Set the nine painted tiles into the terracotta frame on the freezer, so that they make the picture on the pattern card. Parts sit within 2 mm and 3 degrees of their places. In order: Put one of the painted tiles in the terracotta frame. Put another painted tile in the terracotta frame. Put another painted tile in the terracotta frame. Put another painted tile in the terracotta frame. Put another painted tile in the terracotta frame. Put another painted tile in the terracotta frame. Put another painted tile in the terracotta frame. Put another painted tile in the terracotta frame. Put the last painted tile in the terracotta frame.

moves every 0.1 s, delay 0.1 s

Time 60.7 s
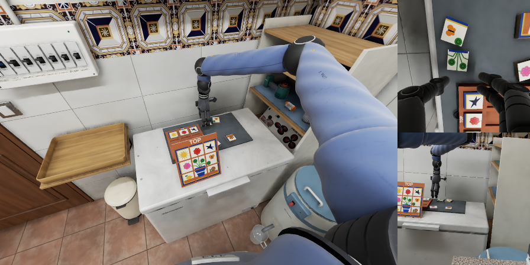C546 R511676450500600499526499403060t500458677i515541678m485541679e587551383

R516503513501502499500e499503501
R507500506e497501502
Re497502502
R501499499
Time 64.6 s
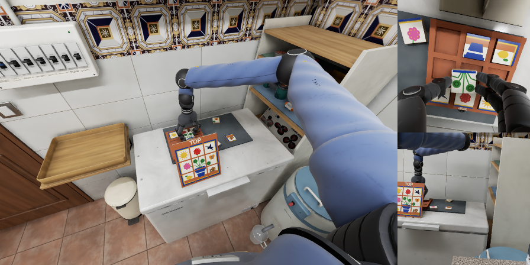C546 R483676414500600500409500459051t500463676i515536678m485536678e580552385

R496500494500505500500e497500501
R498501498500502500500e496498501
R499504498e499503501
R499504498
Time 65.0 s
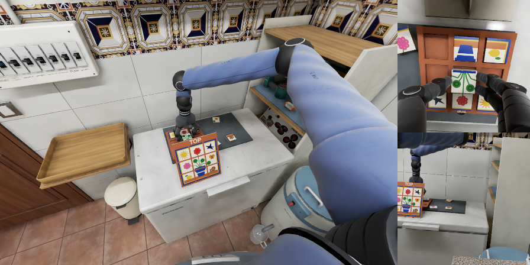C546 R482677412499600500406499466051t500463676i515536678m485536678e579553385

R499502499
hold
hold
hold
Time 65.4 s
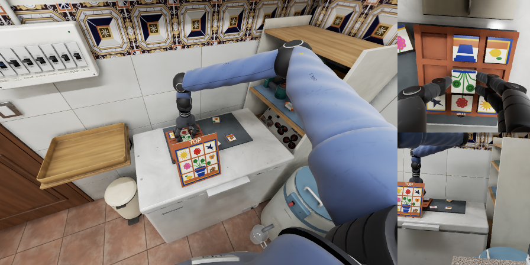C546 R482679412499600500406499466051t500463676i515536678m485536678e579554385

R500501498
R500503498
R500503498
R499502499t500506499i500496499m500495499
R499500499500501500500t500502500i500499500m500498500
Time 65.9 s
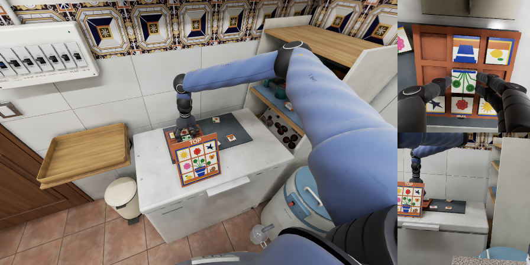C546 R482680412499600500406499466051t500463676i515536678m485536678e579555385

Rt500499500i500501500m500501500
Rt500498500i500502500m500502500
Rt500497500i500504500m500504500
Rt500497500m500504500
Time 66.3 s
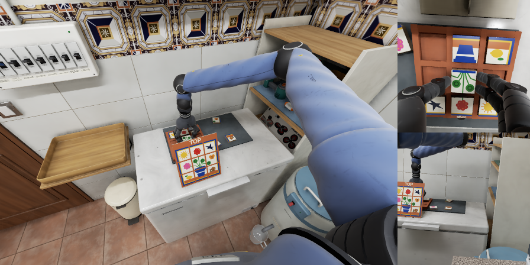C546 R482680412499600500406499467054t500461677i515537678m485537678e579555385

Ri500503500m500504500
Ri500503500
Rm500503500
hold
hold
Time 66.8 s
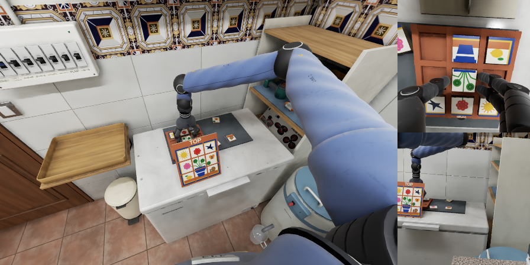C546 R482680412499600500406499467061t500458677i515541678m485541678e579555385

R500496499
R500493499
R499489499i500499500m500499500
R501486498
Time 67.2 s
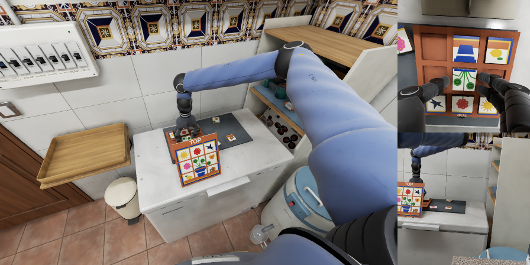C546 R482678412499600500406499467061t500458677i515541678m485542678e580554385

R509486499500506500500e507486498
R520489501500514500500e515482496
R534493503500522500500e527490494
R545497504499528500500e539501491
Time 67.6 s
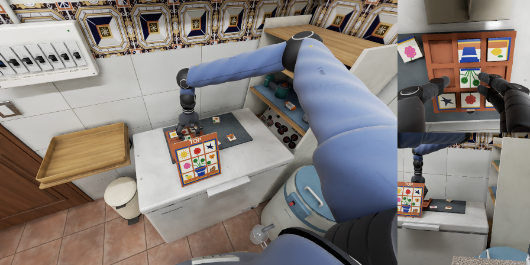C546 R491673413499600500401499485060t500458677i515541678m485541678e587547383

R553498505499533500500
R559501505500537499500
R560500506500539499500
R560498506500539500500
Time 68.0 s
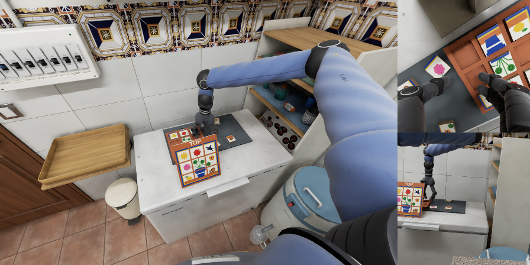C546 R515676415500600500407500538060t500458677i515541678m485541678e608553376

R559499506500539500500
R558500505500537499500e542503478
R553504504500534499500e535503480
R546507504500530499500e530508483
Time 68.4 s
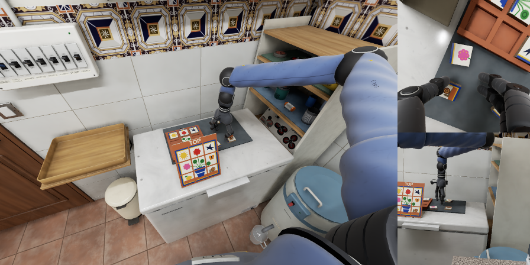C546 R539675418500600500441500581060t500458677i515541678m485541678e627552367

R534506504500522500500e522506487
R521505501500514500500e514506493
R510502500500507499500
hold
